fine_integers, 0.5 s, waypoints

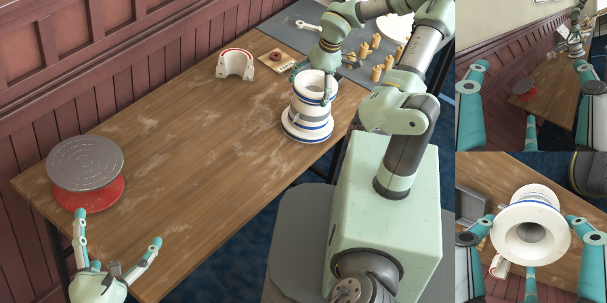R 185 -586 160, 9 -8 -99, 54 84 -2, 121, tips 0 -71 148, 59 33 147, -59 34 147. L 496 197 346, 15 -99 -7, -98 -16 10, 142, tips 0 82 147, 71 -41 147, -71 -41 147. Base. Camera 212 762 1231, 11 -69 -72, -97 -22 6
18516,-58581,16035,8574,29087,-763,12142,0,-7078,14774,5859,3290,14724,-5935,3352,14706,49622,19652,34649,14175,-10975,12074,14210,0,8201,14657,7110,-4103,14653,-7109,-4104,14653,0,0,0

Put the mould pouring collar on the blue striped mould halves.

18637,-58427,14181,8586,29047,-657,10687,0,-5645,14971,3762,2187,14805,-3669,2176,14871,49602,19657,34661,14165,-10977,12087,14210,0,8202,14656,7111,-4104,14652,-7111,-4105,14652,8,3,3
